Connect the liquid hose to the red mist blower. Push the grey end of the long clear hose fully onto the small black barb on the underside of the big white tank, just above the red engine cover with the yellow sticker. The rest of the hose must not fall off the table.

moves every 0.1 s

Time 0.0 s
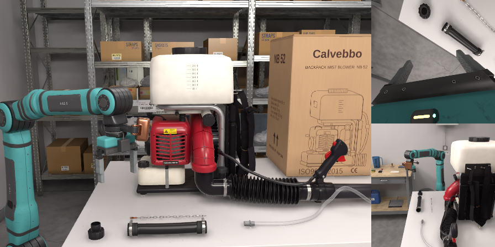C510 R447584499500600500567500574110

R499499501500500500497
R506501503500493500500
R518505506500483499492
R533511511500471499500
R546516515499460499495
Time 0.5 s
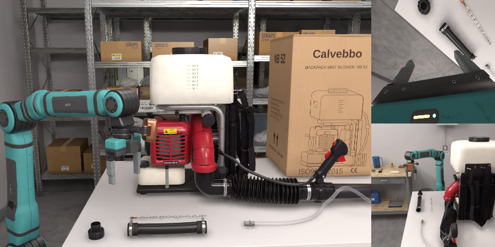C510 R454586501501600500549500587096

R553519518499453499500
R557520520500449499494
R558520520500448498500
R558519520501448498494
R558520520501448498500
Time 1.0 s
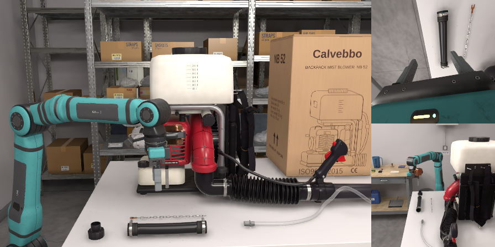C510 R478595509502600500477500597084

R558520520501448498495
R558520520501448498500
R558520520501447499494
R558520520501447499500
R557520520502447499494
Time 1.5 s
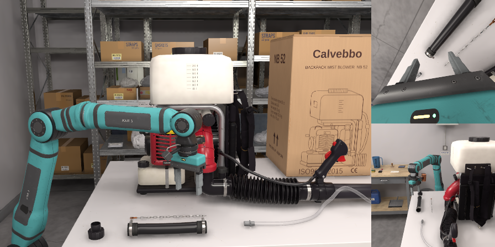C510 R504604517502600503415500553067

R557520520502448499500
R556520519502448499495
R556521519501448499500
R556522519501448500494
R555523519501447500500
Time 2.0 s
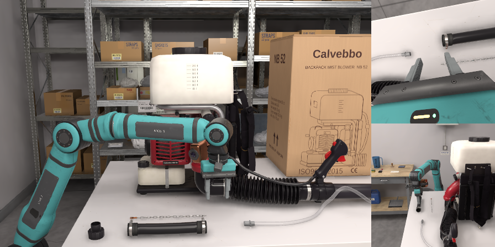C510 R528614526499600506402500479056

R555525518502447500494
R553526517502448501500
R552527517501449501497
R546526515501454501500
R538523513501460500500
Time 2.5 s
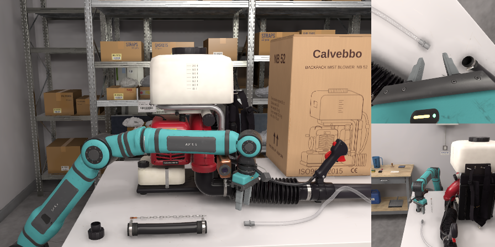C510 R551625533492600505442500418047

R525516509501472500500
R513508505500485499500
hold
hold
hold
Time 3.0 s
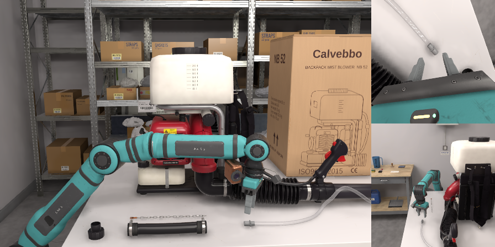C510 R556629534492600504458500409047

R499499500500500500500
R499501500
R497512499
R496523499
R496529499500499500500
R497526499
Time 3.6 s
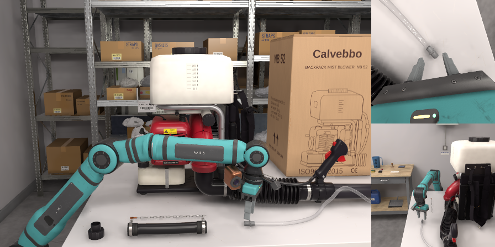C510 R555634534492600504458500409047

R497521500
R498515500
R498508500
hold
hold
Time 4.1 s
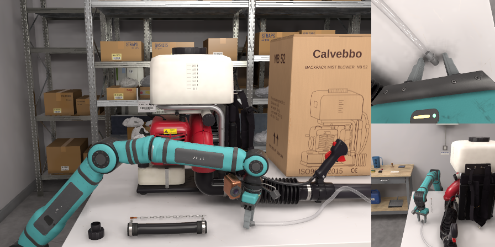C510 R555642534492600504459500409047

R498498500500500500485
hold
hold
R499498500
R499498500500500500468
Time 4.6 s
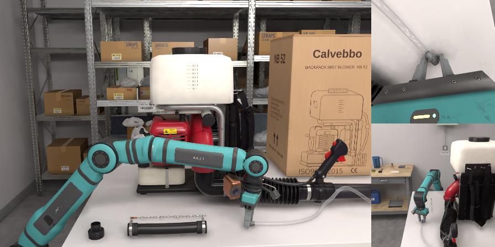C510 R555642534492600504459500409032

hold
hold
hold
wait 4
R498497500
hold
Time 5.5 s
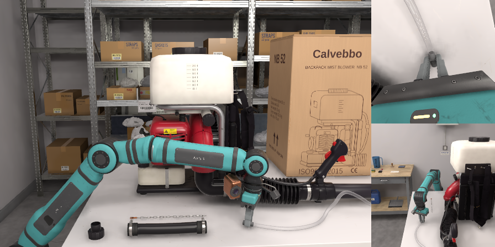C510 R555642534492600504459500409017

hold
R498497500
hold
hold
R493489505500505500500
R486481512500510501500
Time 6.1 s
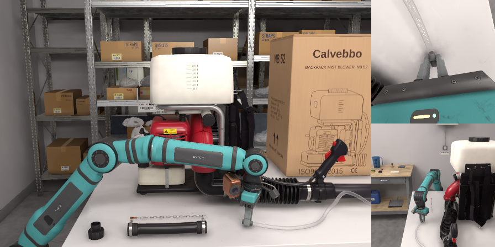C510 R554641535491600504457500410017

R472479525501516502500
R460484536503520504500
R454490544506524507500
R454493547510527510500
R460496546513527513500
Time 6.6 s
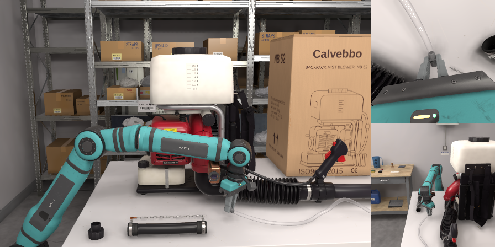C510 R538635551486598514431501428017

R467497542515526514500
R475497535515523512500
R481497528513519509500
R488497517509512506500
R493497509505506503500
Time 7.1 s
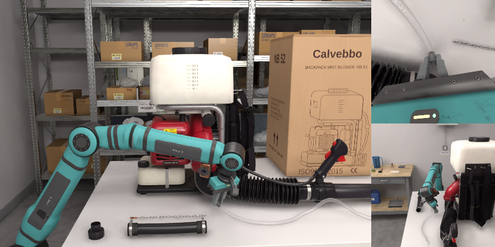C510 R529635563480592535414500449017

hold
hold
hold
R499505500505501503509
R499512500511501506500
R499518500517500510500
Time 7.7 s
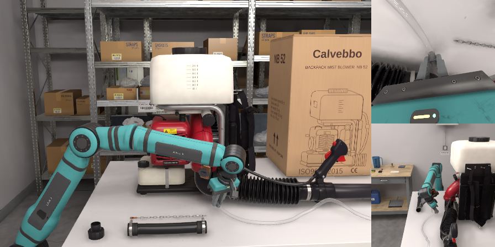C510 R529636564477588541413500451018

R499517500519500511500
R498512500521500512509
R498505500522500512500
R498501500520500511500
R499499500517500509500
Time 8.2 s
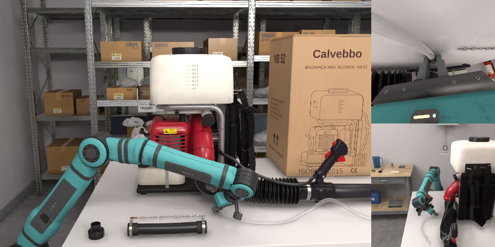C510 R529642564464568564413500451018

R498498500511500506500
hold
hold
hold
hold
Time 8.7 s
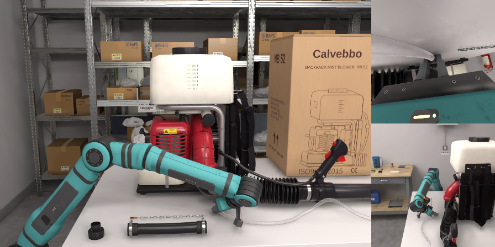C510 R529641564460559570413500451018

R499498500500501500490
R499497500
R499488501501501499500
R498475501501501498500
R495459501501502497500
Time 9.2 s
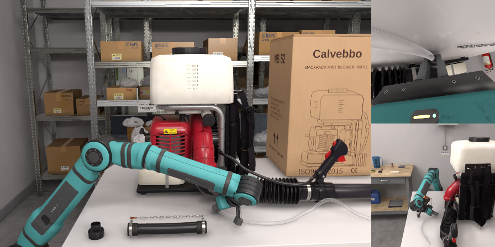C510 R529639564461559571413501451017

R490447501502504496500
R482440502502506496500
R473438503503508495500
R463440504502509496500
R457443505502510496500
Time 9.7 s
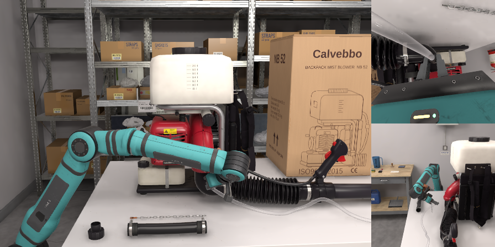C510 R521615565471559575409508459017

R454446505501511496500
R454447505501511496500
R455446507501512496500
R457445509501512496500
R460443514501512496500
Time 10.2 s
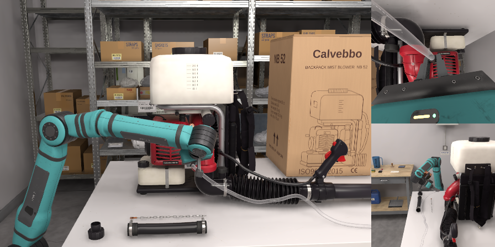C510 R502593568487559580404513474017

R464442518501512497500
R470442524500513497500
R476445527500513498500
R484451528500512498500
R490460525500510499500
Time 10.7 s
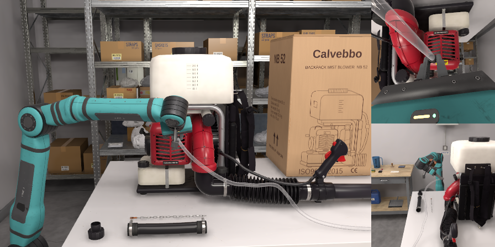C510 R490570578503559581402517492017

R495475517
R497487508
hold
hold
hold
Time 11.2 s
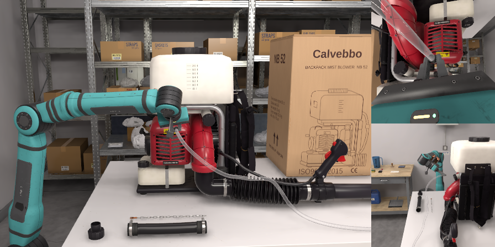C510 R490564582508559581402517497017

hold
hold
R499488511500501499500
R501478522
R501469532
R502469534
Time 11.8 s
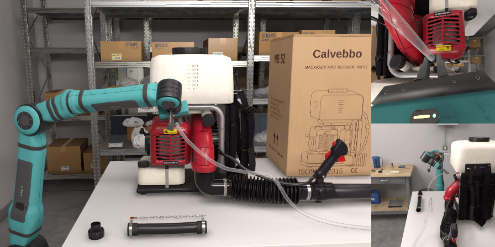C510 R490558588508559580402517497017

R501476531
R499485526
R498492520
R497496515500501500500
R498498512
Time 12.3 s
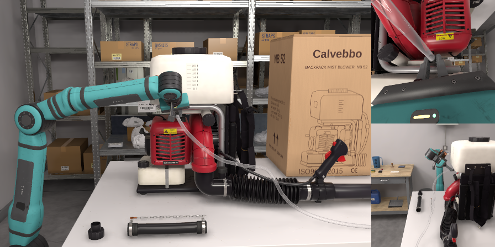C510 R490552599509559581402517498017

R498499511
R498499512
R498499513
R498500516501500499500
R498502518
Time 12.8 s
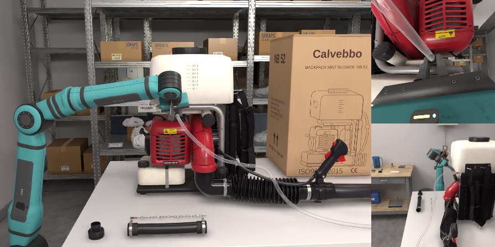C510 R490552602509559580402518499017

R498504519503500500500
R498505523503499500500
R498505523
R499505520
hold
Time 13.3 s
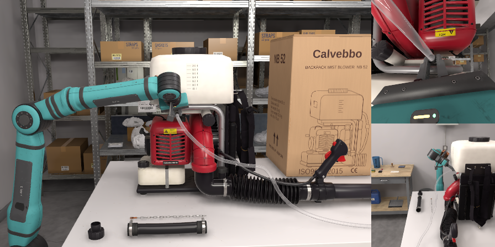C510 R490552604510557581402518499017

hold
R499504514501499500500
R499502509500499500500
R499501504
R499499500499499501500
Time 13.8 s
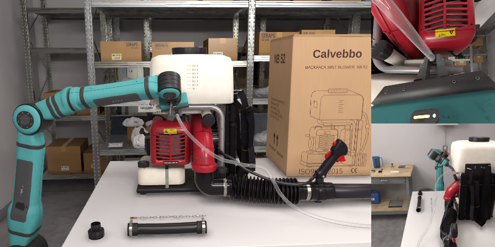C510 R490552604510558581402518498017

R499499499
R499499500500500500500
R499499499
hold
hold
R499499498501500500510
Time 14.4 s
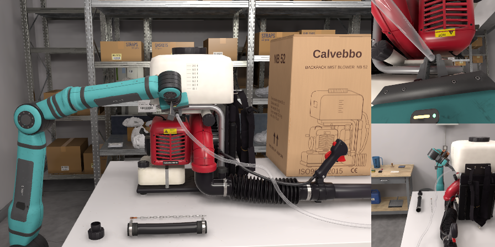C510 R490552604509559580402518498017

R499499498501500500508
R499499498
R498499500
R498498501
R498495492
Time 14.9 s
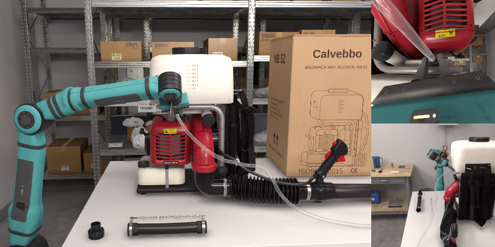C510 R490552603509558581402518498025

R498491479
R497483464
R496477454
R495472451
R495470451500500500540
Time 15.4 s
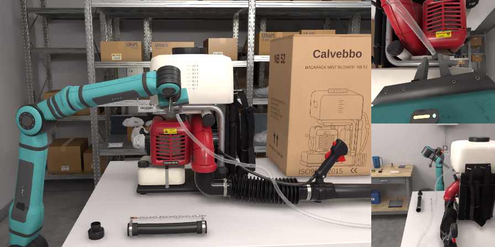C510 R490546589509558581402518498025

R495472458500500500540
R496478466500500500540
R497486480500500500540
hold
hold
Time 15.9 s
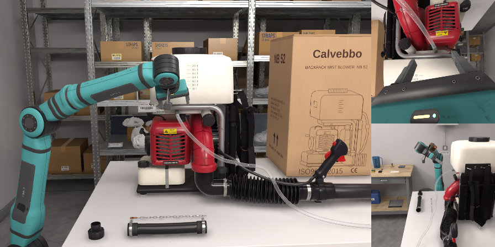C510 R489538576509558581402518498089

hold
R498498499
hold
hold
hold
hold
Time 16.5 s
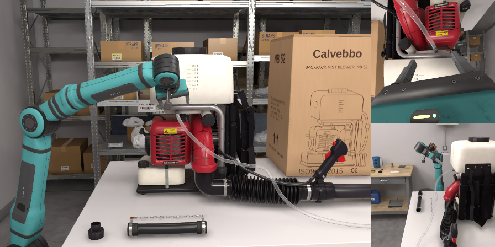C510 R489537576509558581402518498089

hold
hold
hold
hold
hold
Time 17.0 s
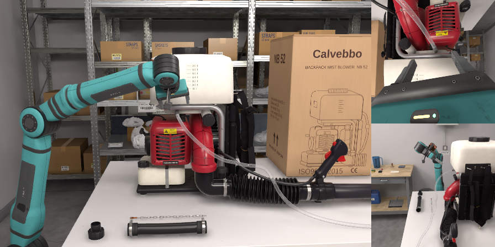C510 R489537576509558581402518498089

done
